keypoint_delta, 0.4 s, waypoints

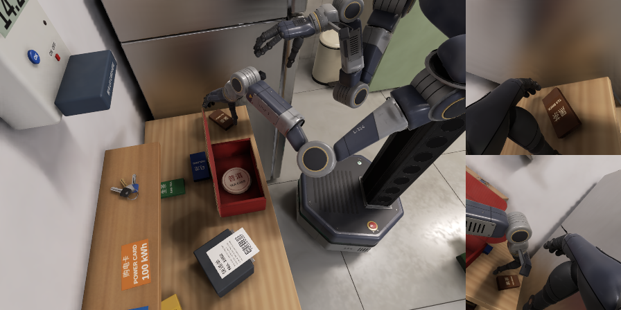R 96 501 714, -50 86 -8, -85 -50 -13, 96, tips 15 -12 123, 21 106 124, 4 106 125, -13 107 122, -28 104 102. L -83 707 693, -11 99 -9, 66 1 -75, 96, tips 15 20 119, 21 -113 119, 4 -114 121, -13 -115 117, -27 -107 100. Base. Camera 768, -5 81 58, 100 7 0

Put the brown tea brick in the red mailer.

R500500500500500500500500500 L492518520506501505496498495t500500500i500500500m500500500r500500500l499497498 B500500500
